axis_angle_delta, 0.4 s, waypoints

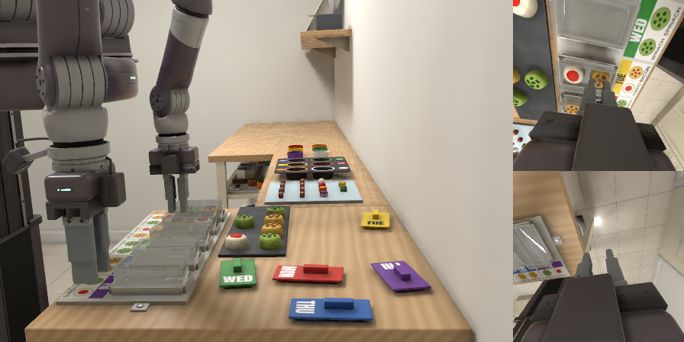R 225 -369 108, 0 0 -100, 0 -100 0, 28. L 217 97 64, 1 0 -100, -100 0 -1, 15. Base. Camera 487 -948 330, -9 98 -18, 100 9 -4

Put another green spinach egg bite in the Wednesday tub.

right position: 0.0 0.0 0.0
left position: 6.0 3.0 1.8; gripper: 5.0
base: 0.0 0.0 0.0
